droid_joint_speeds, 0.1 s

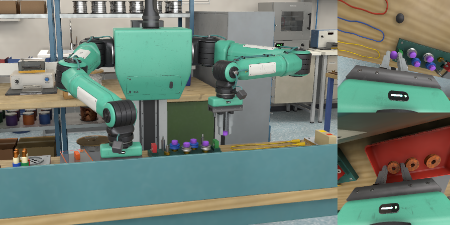R joints 86 12 -98 39 -86 81 -156, 806 -173 20, 0 0 -100, 4 -100 0, 38. L joints 86 47 -89 113 86 -90 75, 534 198 88, 1 0 -100, 15 -99 0, 21. Torso joints 641. Base. Camera 1965 -222 500, -96 15 -23, 15 99 0

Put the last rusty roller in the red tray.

[0.00, 0.00, 0.00, 0.00, 0.00, 0.00, 0.00, 0.54, 0.00, 0.00, 0.00, 0.00, 0.00, 0.00, 0.00, 1.00, 0.000, 0.000, 0.000, 0.00]
